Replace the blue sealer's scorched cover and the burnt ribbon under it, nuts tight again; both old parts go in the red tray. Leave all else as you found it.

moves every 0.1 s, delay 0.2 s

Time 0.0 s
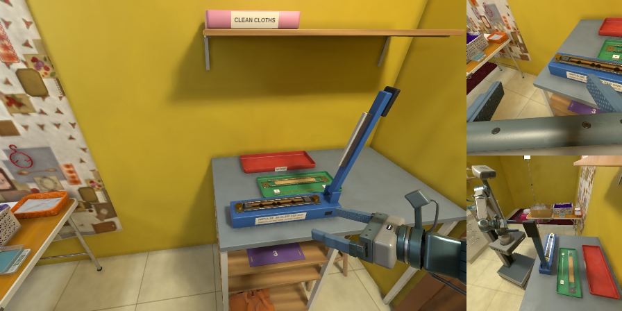C531 R553592328434536566574516565110e529528243 E504531

hold
E494510
E481535
E465565
E455584
E456581
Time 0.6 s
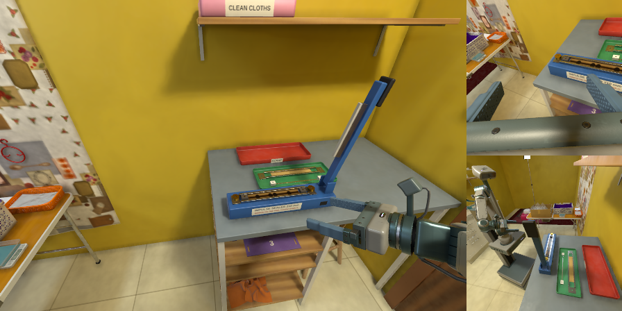C537 R547590332431536563571516569110e528526245 E501537

E469557
hold
hold
hold
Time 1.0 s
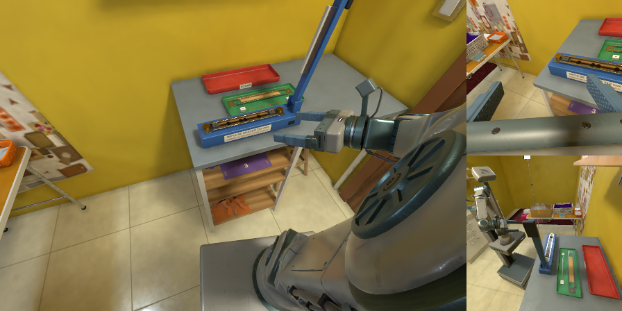C553 R531584341422536552560516579110e525520252 E492553

hold
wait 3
R500497500e500497500
R500491500e500491500
R500484500e500483500
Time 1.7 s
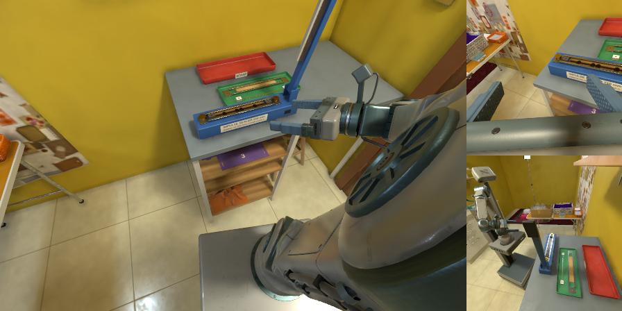C554 R530584341422536551559516579110e525520253 E492554

R500478500e500479500
R500473500e499478498
R500473500e499478498
R500475500e499478498
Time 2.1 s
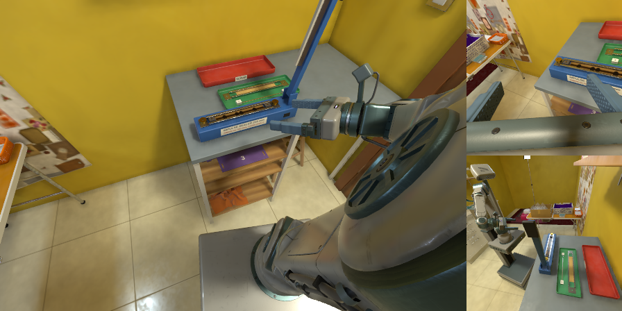C554 R530583341422536551559516579110e524519252 E492554

R500477500e500478500
R500478500e500478500
R500478500e500478500
R500480500e501478501
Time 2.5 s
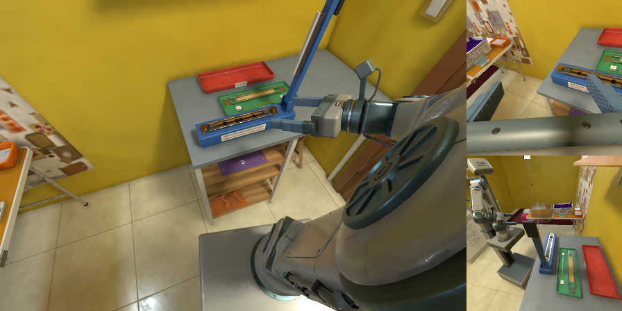C554 R530582341422536551559516579110e524519252 E492554

R500479500e500478501
R500479500e500478501
R500478500e500478500
R500478500e501478500
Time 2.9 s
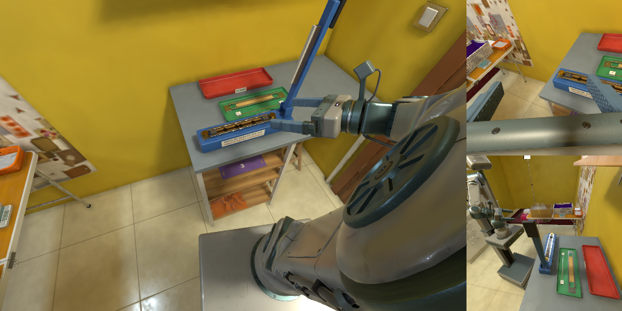C554 R530582341422536551559516579110e524519252 E492554

R500478500e500478500
R500480500e501478501
R500485500e502477504
R500492500e502485504
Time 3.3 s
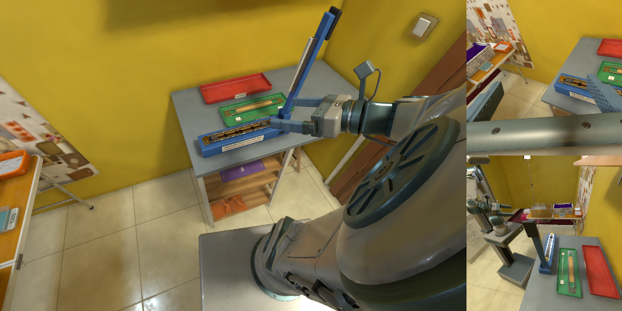C554 R530582341422536551559516579110e524519252 E492554

hold
hold
hold
hold
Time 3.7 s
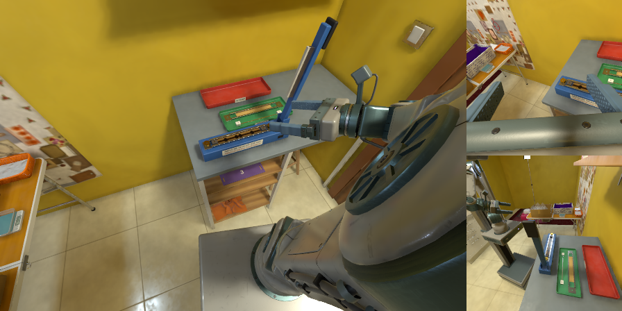C554 R530584341422536551559516579110e525520253 E492554

hold
R500500500500500499500
R498502501501498497500
R494506502503495492500
R490511503505491487500
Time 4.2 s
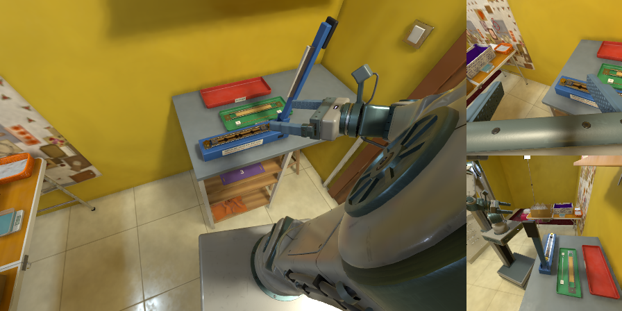C554 R530584341422537551559516579110e525520253 E492554

R486515504507487482500e504501497
R483518505510482477500e506501496
R481519507513478472500e506501495
R479519508517474469500e506500495
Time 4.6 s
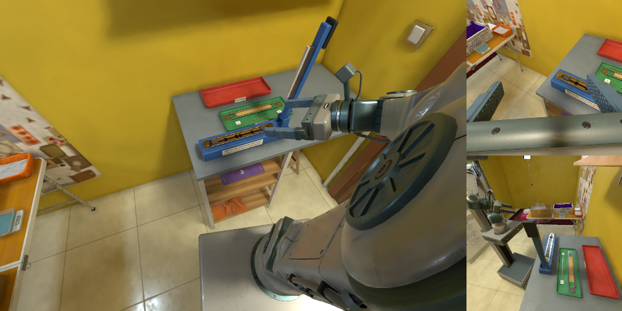C554 R525589343424549543548498588110e526520252 E492554

R478518510521471467500e507500495
R477515512523467466500e509500495
R476511513525464466500e510501497
R474507515526462467500e511501498
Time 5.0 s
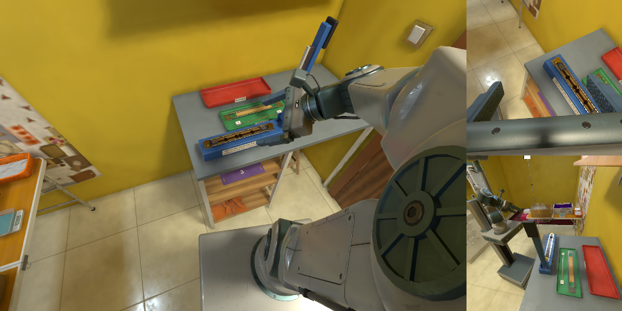C554 R516597347437571531503462592110e529520250 E492554

R473503515527462470500e512500500
R470499515527462472500e512499502
R467496514526462474500e512499504
R464493513526463476500e511500506
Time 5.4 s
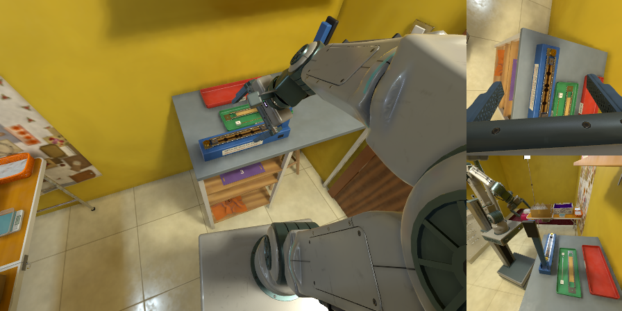C554 R505599353457584532438447558110e534520250 E492554

R461490511525465479500e510500506
R459487508525466482500e509499506
R457484505524468484500e508499507
R458483502522471487500e507499506
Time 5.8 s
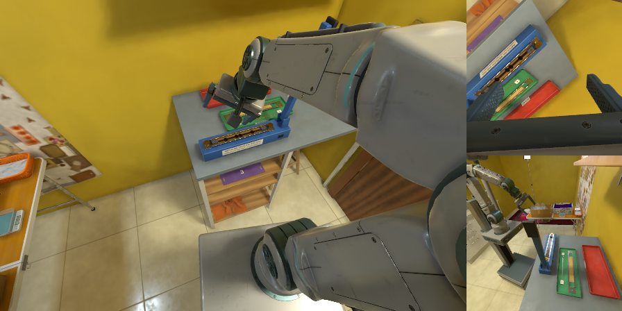C554 R489596358466584543407463499110e538520253 E492554

R460484499520475489500e506500506
R464486497517478492500
R470488496514482494500
R478490496510487496500
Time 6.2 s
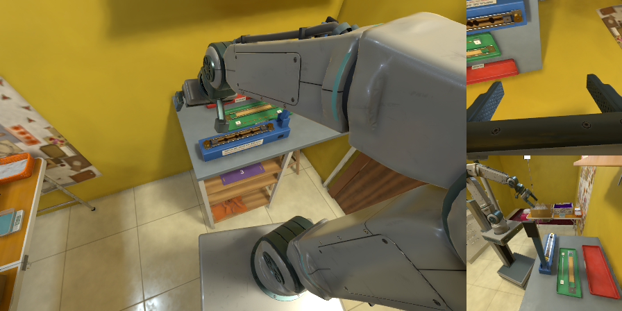C554 R471589358461575554414491451110e540519256 E492554

R486494497506492498500
R494497498503497499500
hold
R500500500500500500500
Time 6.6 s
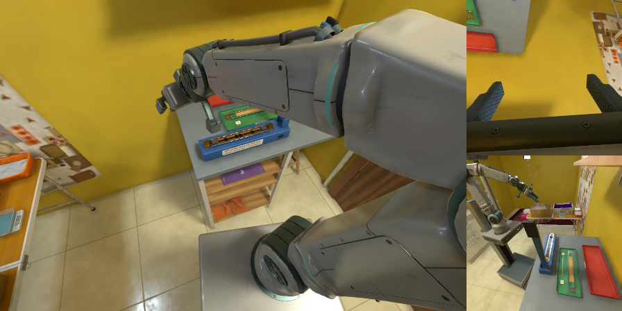C554 R464586357457571556421500439110e541519256 E492554

hold
hold
B500500496
B501500487
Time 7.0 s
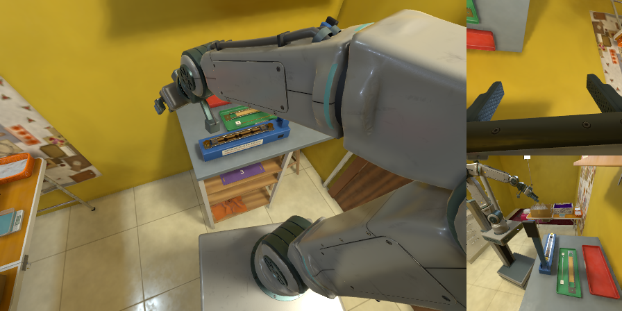C554 R464586357457571556421500439110e540519256 E492554

B501500473
R501500501 B502500459
R502500501 B502500447
B503500438
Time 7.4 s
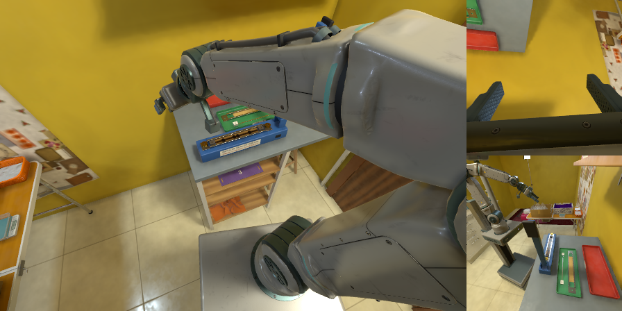C554 R464586357457571556421500439110e541519256 E492554

B503500431
B504500425
B504500420
R501500501 B504500417
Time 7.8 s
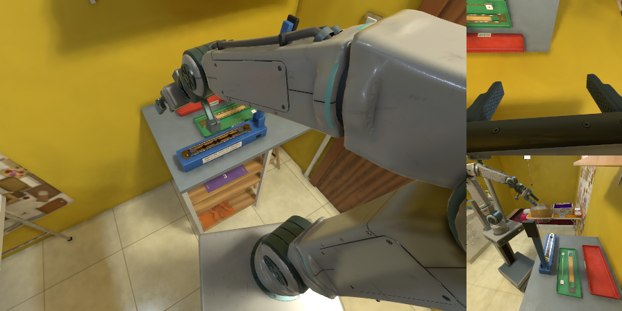C554 R464586357457571556421500439110e541519256 E492554

B503500416
B503500419
B503500423
B504500430
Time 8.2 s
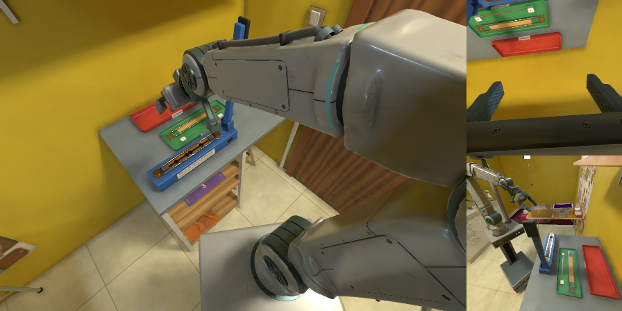C554 R464586357457571556421500439110e541519256 E492554

B503500438
B503500448
R499499499 B502500459
B501500471
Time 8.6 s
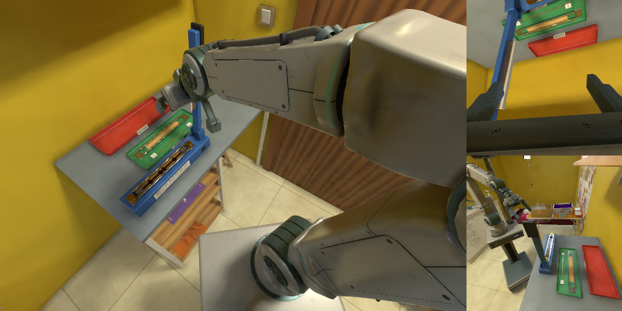C554 R464586357457571556421500439110e541519256 E492554

B501500485
R499500499 B502500499
B505500512
B510500526
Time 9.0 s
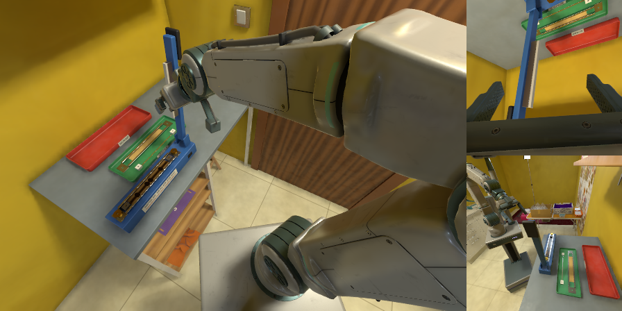C554 R464586357457571556421500439110e540519257 E492554

R500500500 B517501540
B522501552
R499501500 B526501561
B530502568
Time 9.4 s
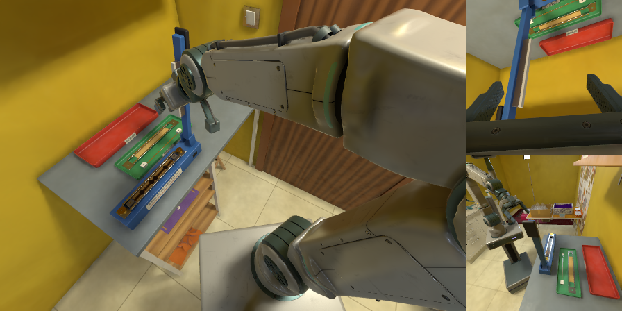C554 R464586357457571556421500439110e540519258 E492554

B533502575
B535502579
B535502580
B535503581
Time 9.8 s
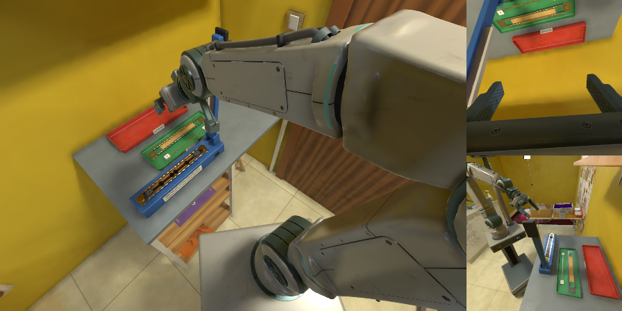C554 R464586357457571556421500439110e540519258 E492554

B533503579
B531502572
B528502562
B524501554
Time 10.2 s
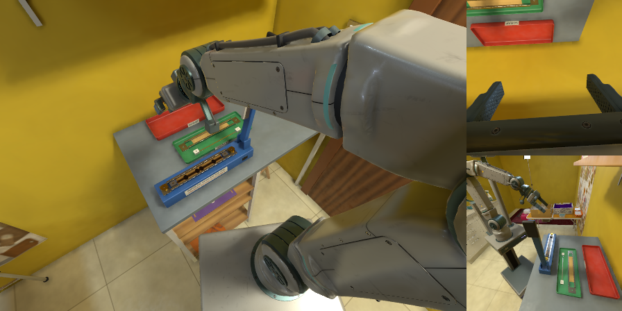C554 R464586357457571556421500439110e540519258 E492554

B520501544
B514501532
B508501519
R501499500
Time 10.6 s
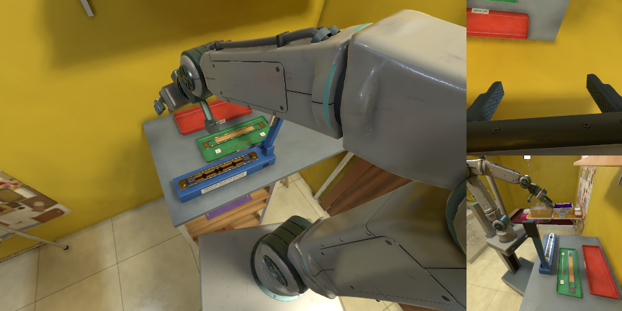C554 R464586357457571556421500439110e540519257 E492554

hold
hold
hold
hold
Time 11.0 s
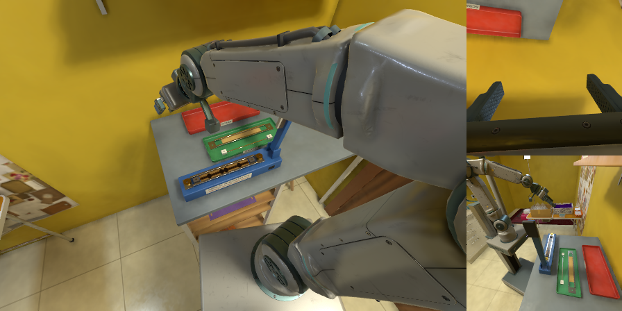C554 R464586357457571556421500439110e540519256 E492554

B501500503
B506500515
B513500533
R499500501 B521501551
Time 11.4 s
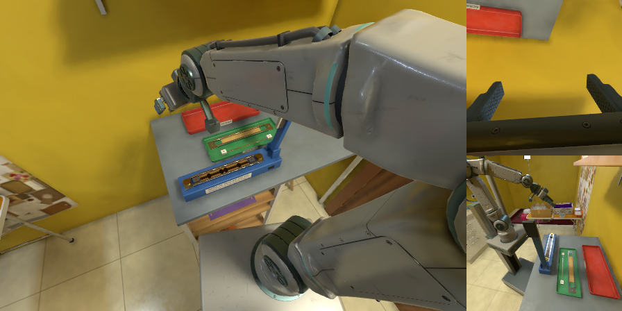C554 R464586357457571556421500439110e540519257 E492554

B525501561
R499500500 B527501563
B524501558
B520501547
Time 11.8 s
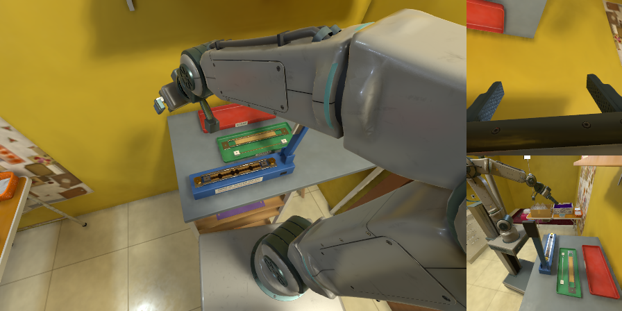C554 R464586357457571556421500439110e540519258 E492554

B512500530
R501500499 B505500511
R502500500
hold
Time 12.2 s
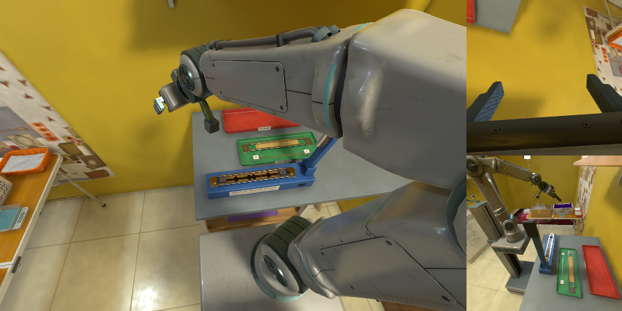C554 R464586357457571556421500439110e541519256 E492554

hold
hold
hold
R502508499498503500497 B500500500
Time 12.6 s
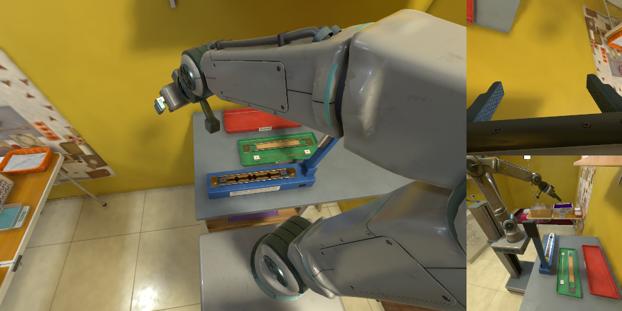C554 R464586357457571556421500439110e541519256 E492554

R505517498495506499489
R507529496491509498500
R509537495489511498492
R511542494488513497500
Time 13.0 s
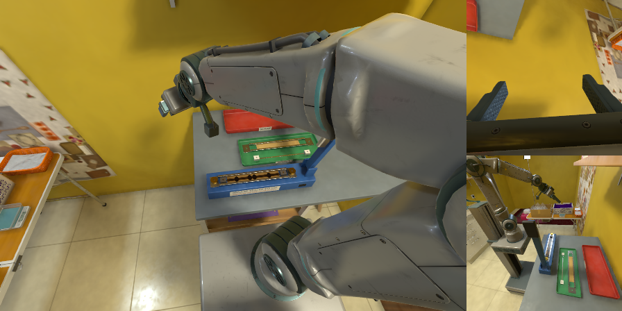C554 R466595356463576553415496447091e538519257 E492554

R511542494488514497494
R511542493487514497500
R511542493487514497492
R511542493487514497500
